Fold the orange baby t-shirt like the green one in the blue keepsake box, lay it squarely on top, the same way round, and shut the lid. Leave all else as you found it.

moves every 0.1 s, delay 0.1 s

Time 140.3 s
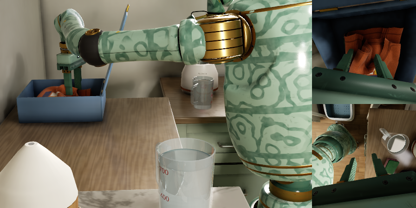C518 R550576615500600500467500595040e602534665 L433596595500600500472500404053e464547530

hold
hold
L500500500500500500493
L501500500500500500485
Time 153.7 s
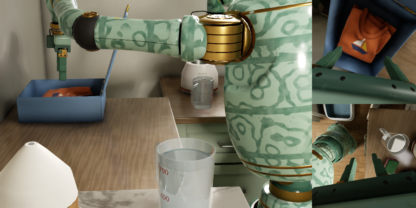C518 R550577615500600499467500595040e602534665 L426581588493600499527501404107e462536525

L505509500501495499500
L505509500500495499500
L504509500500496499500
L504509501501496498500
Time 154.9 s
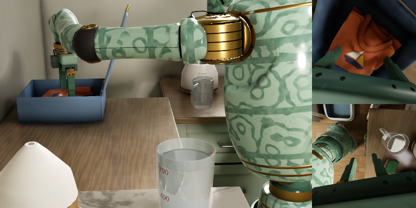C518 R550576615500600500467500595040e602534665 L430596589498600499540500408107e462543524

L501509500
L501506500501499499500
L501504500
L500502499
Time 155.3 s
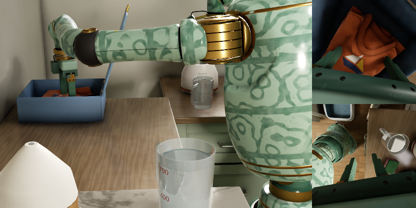C518 R550576615500600500467500595040e602534665 L430600589500600500541500409107e462546524

L500501499500499500500
L501500500500498500500
L501500500500496500500
L501500501500496500500
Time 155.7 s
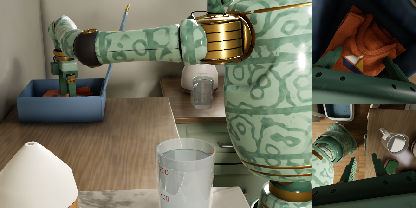C518 R550576615500600500467500595040e602534665 L430600589500600500543500410107e462546524

L500500501500496500500
L500499501500495500500
L501499501500496500500
hold
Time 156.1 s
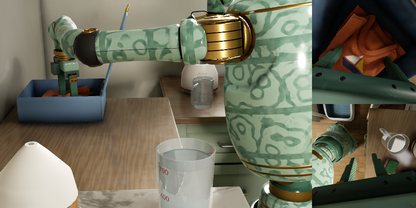C518 R550576615500600500467500595040e602534665 L430600589500600500549500413107e462546525

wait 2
L500501500
hold
L501501500500499500500
L501501499
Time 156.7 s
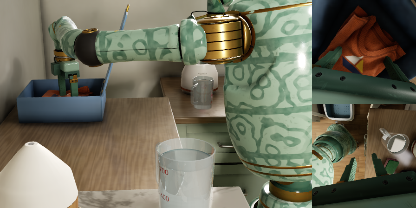C518 R550576615500600500467500595040e602534665 L430601590500600500549500413107e462546525

L500501499499498500500
L500500500499497500500
L500500501500496500500
L500500500500496500500
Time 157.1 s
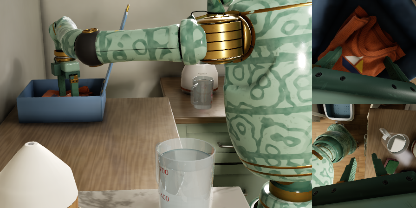C518 R550576615500600500467500595040e602534665 L430601590500600500552500415107e462546525

L500500500500496500500
L500500501500496500500
L500500500500497500500
L500499500500498500500
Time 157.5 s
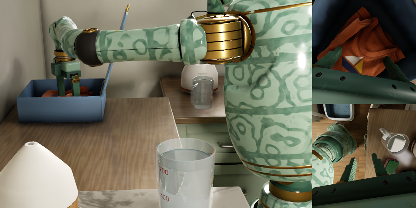C518 R550576615500600500467500595040e602534665 L430601590500600500557500418107e462546526

L500496500
L500492500500499500500
L500487499
L500483499
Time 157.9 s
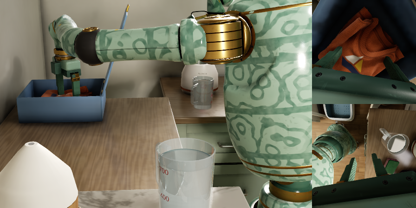C518 R550576615500600500467500595040e602534665 L430599590500600500558500419107e462545526

L500482500
L501483500
L500483499
L500485499500500501500
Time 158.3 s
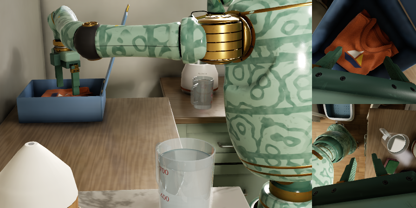C518 R550576615500600500467500595040e602534665 L430592590500600500559500419107e462541526

L499486499500499502500
L499486498
L498486497499499501500
L498486497499499502500
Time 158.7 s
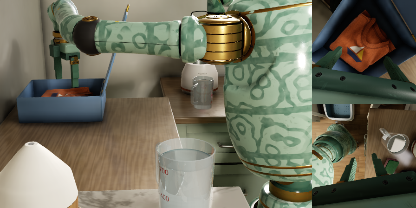C518 R550576615500600500467500595040e602534665 L429586590498600500560501420107e462538525

L498486497
L497486496500500502500
L496486496500499502500
L497487496
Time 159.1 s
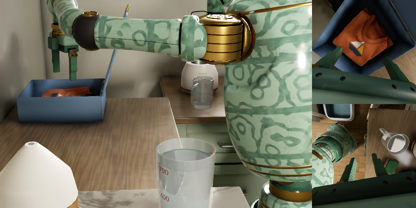C518 R550576615500600500467500595040e602534665 L428580588496600500560502420107e462535525

L497487496500499501500
L497487496500499502500
L498492497
hold
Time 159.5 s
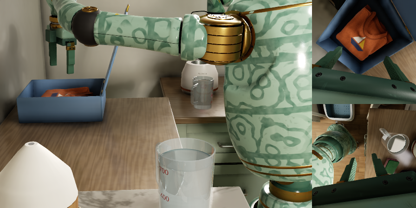C518 R550576615500600500467500595040e602534665 L426574587493600499561504421107e462532524

L500499500
hold
L501498499501500500497
L501495496502498500500
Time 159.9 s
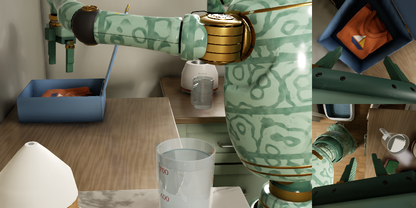C518 R550576615500600500467500595040e602534665 L426574586493600499561504421107e462532524

L501493491503497500497
L502491488504496500500
L504489487504495500496
L505488486504494500500
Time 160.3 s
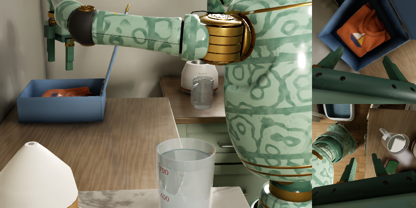C518 R550576615500600500467500595040e602534665 L427570583493600504565508425097e461531518

L505487485505493499495
L506486485506493499500
L508485484506493499495e500494474
L509484484506492499500e502493472
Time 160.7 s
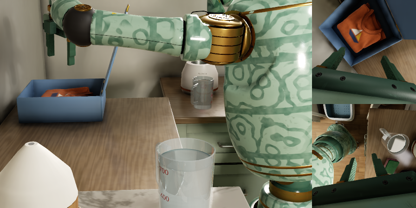C518 R550576615500600499467501595040e602534665 L429565576492599511573514433087e460530507

L510483484507492500494
L512483485507492500500
L513483485507491499494
L514483486507491499500
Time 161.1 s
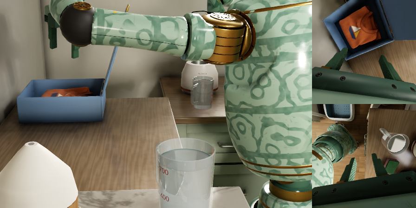C518 R550576615500600499467500595040e602534665 L434558570490597521581521444075e461527495

L515482486507491499494
L516481487507491499500
L517481489508490499495
L518482490508490499500
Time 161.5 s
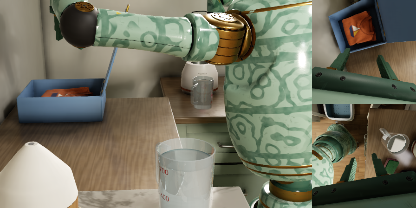C518 R550576615500600499467500595040e602534665 L440550564487594530588526459064e463526485

L519481491507491500496
L523480492507492500500
L528479492507492499496
L532479493507492499500
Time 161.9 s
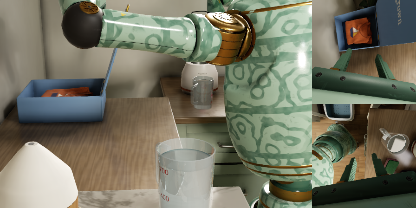C518 R550576615500600499467501595040e602534665 L450541560481590539592530476056e466525477

L534480494506492499496
L533482495506492499500
L530485497506492500497
L526490499506493500500
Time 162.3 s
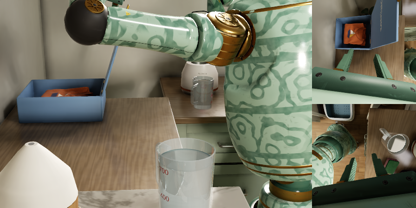C518 R550576615500600499467500595040e602534665 L464533558476586546595531491049e468523472

L523494500505495499500
L519496501503496499500
L516498502502497500497
L514499502502498500500
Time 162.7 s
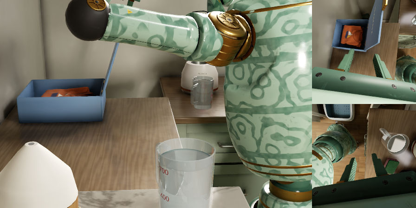C518 R550576615500600500467500595040e602534665 L473531558472583549595531501046e469521472

L512499501502498499500
L510499501
L509499502501499500500
L507499502502498500500
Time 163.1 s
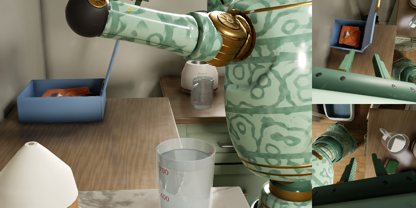C518 R550576615500600500467500594040e602534665 L478530559472582550595531504046e469519473

L506499502501498500497
hold
L501500500500500500500
hold
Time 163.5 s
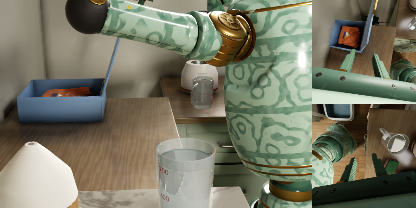C518 R550576615500600500467500595040e602534665 L480530560470581551595531507043e469518474

hold
hold
hold
L499503504
L498508508500500500497
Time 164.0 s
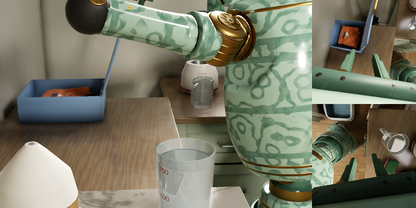C518 R550576615500600500467500595040e602534665 L480531560470581551595531507043e469518474

L497510510
L496511511
L496512512501500501500
L496513513501500501497
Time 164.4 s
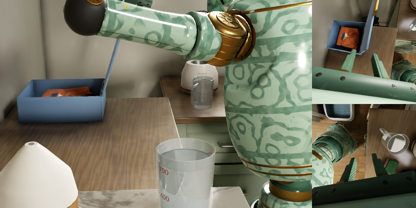C518 R550576615500600500467500595040e602534665 L478535564470581550595531506040e467519477

L496511511
L497510510
L498508508
L499506506500500501490
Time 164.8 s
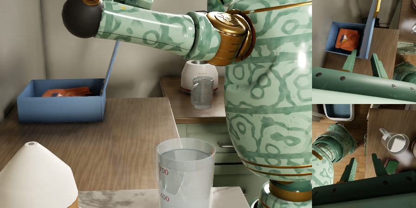C518 R550576615500600500467500595040e602534665 L476541570470581551595531507037e466521480

L500504503
L500503502500500500492
L500502501
hold
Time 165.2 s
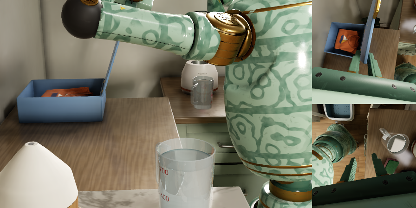C518 R550576615500600500467500595040e602534665 L476542572469580551595532507019e465521482

L501500500
L501500500500500500495
hold
hold
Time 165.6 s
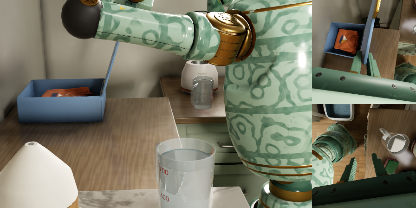C518 R550576615500600500467500595040e602534665 L476543572469581551595532507014e465521482

hold
L498499500500500499500
L495498500501501497500
L493497499501501496500
L492497499501500495500
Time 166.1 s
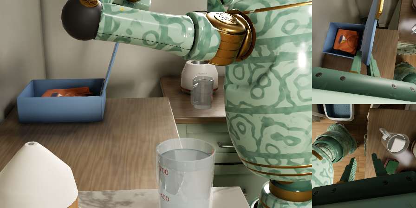C518 R550576615500600500467500595040e602534665 L474542572472581552596529506014e465522481

L491497499502500495500
L490497499502500494500
L489497499501500494500
L488497499502500493500
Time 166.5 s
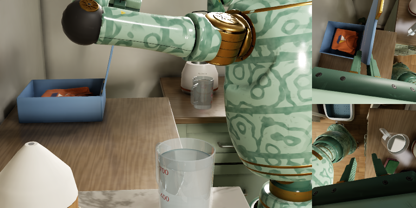C518 R550576615500600500467500595040e602534665 L470541572479582553598521507014e466524478

L488498500502500492500
L487498500502500492500
L486498499503500492500
L485499499503500492500
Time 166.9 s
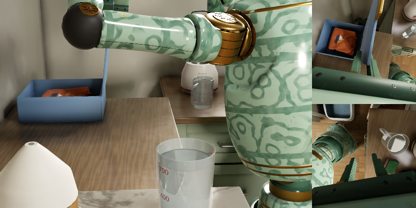C518 R550576615500600500467500595040e602534665 L465541571489582556599509507014e466526477

L484499499503500492500
L484500499503500491500
L483501499504500490500
L483501499504499490500
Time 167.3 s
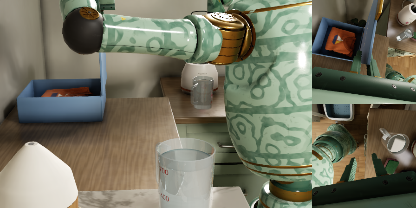C518 R550576615500600500467500595040e602534665 L458541571500580559600495507014e466528475

L483501499504498490500
L483502500504498490500
L482503499505497490500
L481504499505496490500
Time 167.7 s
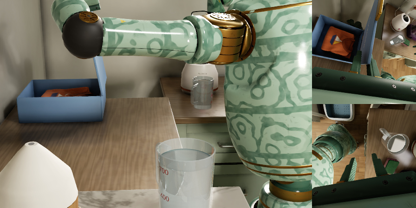C518 R550576615500600500467500595040e602534665 L450541571511576565597479508014e466530474

L481505499505496490500
L482506499505495489503
L482507498505495489500e501503497
L482507498505495489500e501503498
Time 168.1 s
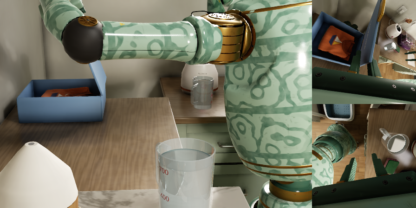C518 R550576615500600500467500595040e602534665 L442544570518568571592463512017e466533474

L482507499505494490500e500502499
L482509499505494490500e500505500
L482510498506494490500e500505499
L483511498506493489500e500505499
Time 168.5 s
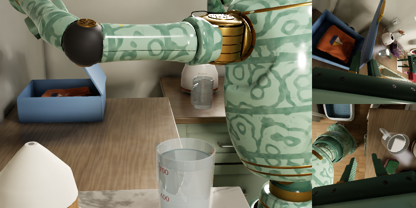C518 R550576615500600500467500595040e602534665 L434548570522559578583447516017e466534474

L483511498505492490500e500506499
L484511499505492490500e499507501
L485512499505492490500
L485513499505492491500
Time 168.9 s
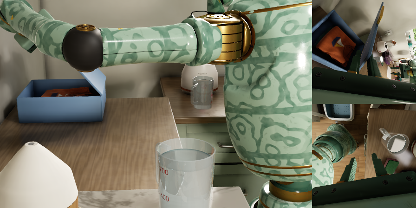C518 R550576615500600500467500594040e602534665 L426553569522548585572433520017e466537474

L486514499505492491500
L487514499506492491500
L488514498506493491500
L489514498505493491500
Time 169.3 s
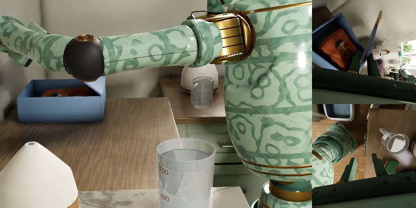C518 R550576615500600500467500595040e602534665 L420559569517538591559422521017e467542473

L489514499505493491500
L490514499505493491500
L491515498504494492500
L492514499503495492500
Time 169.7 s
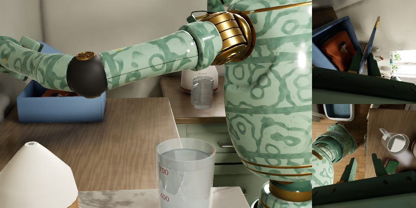C518 R550576615500600500467500595040e602534665 L416566568512529595546414521017e467551474

L493514499503494492500
L494513499503494492500
L495513499502495493500
L495513499502495493500
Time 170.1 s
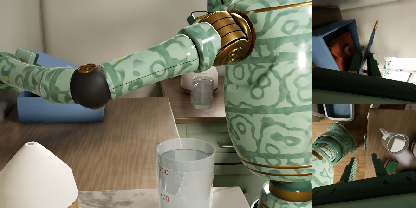C518 R550576615500600500467500595040e602534665 L413572568508524597534408520017e468557475

L496512499502496493500
L497511499502496494500
L497510499501496494500
L498510499501497495500
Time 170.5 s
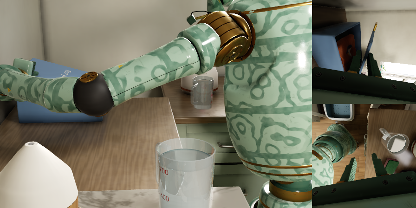C518 R550576615500600500467500595040e602534665 L411577568503520598523405519017e470561475

L498509499501497495500
L498509499501497495500e503509501
L499507499501497496500e503510501
L500506499500498497500e503508500
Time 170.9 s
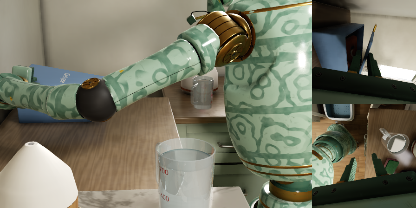C518 R550576615500600500467500595040e602534665 L410581567501519598515403518017e471565476

L500503499
hold
hold
L501499499495497500503
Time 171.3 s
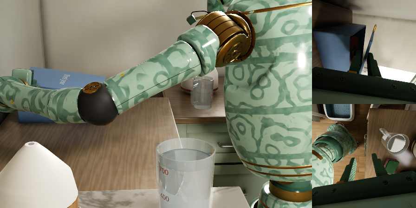C518 R550576615500600500467500595040e602534665 L410583567500519598513403519017e471567476

L501499498490495500500e501490489
L501499498488496500500
L501499498487497500503e498490496
L501499498487498499500
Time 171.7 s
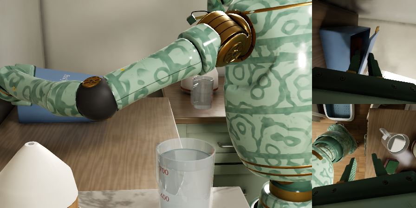C518 R550576615500600500467500595040e602534665 L410583567494533594511406533023e471563473

L500500497487499499503
L500500497487499499500
L501500497487498499503
L501500497487498500500
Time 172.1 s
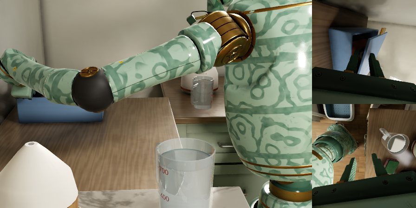C518 R550576615500600500467500595040e602534665 L410583565493551586508415551029e470558473

L501500496487499500505
L501500496487499499500
L501500496487498499506
L501500496487498499500
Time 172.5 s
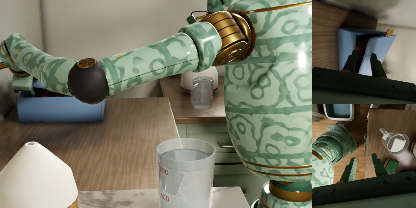C518 R550576615500600500467500595040e602534665 L410583564491565576506425565034e468554474

L501500496488499499503
L500501497492499499500
L500503498
L500504499500500499500
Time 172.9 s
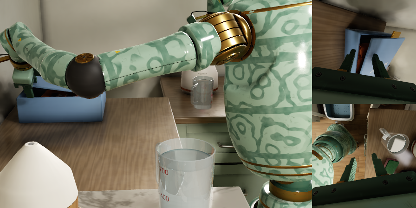C518 R550576615500600500467500595040e602534665 L410584562491577563503437577043e466552478

L500504499501500498500
L500504500500500497500
L500505500500500497500
L501505500500500498500
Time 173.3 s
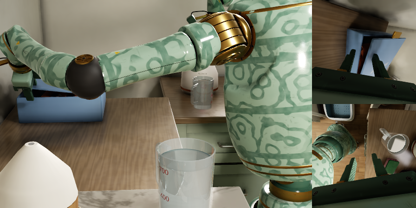C518 R550576615500600500467500595040e602534665 L410586562493577564501436577043e466553479

L500505499500500498500
L500505500500500497500
L500505500500500497500
L500505500501500497500
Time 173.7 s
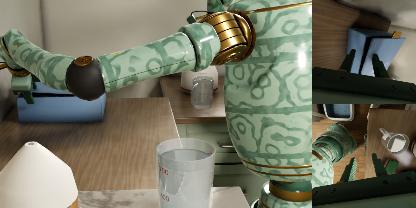C518 R550576615500600500467500595040e602534665 L409589562496577564498436577043e466554480

L500505500
L500505500500500498500
L500504499500500497500
L500503499
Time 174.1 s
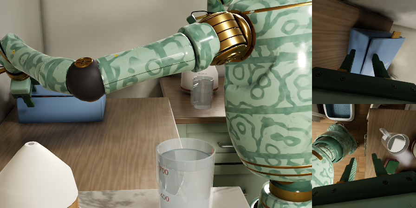C518 R550576615500600500467500595040e602534665 L409591562499577564496436576043e465555481

L500503500500500499500
hold
hold
hold
